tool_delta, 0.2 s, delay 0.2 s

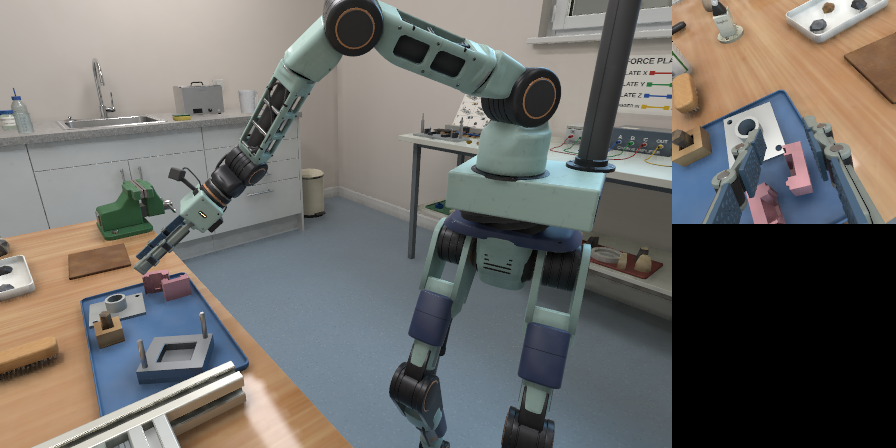R -395 364 767, -74 62 -27, -34 0 94, 45. Camera 447, -1 36 93, 100 2 0

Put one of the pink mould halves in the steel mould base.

R497503504500500500500
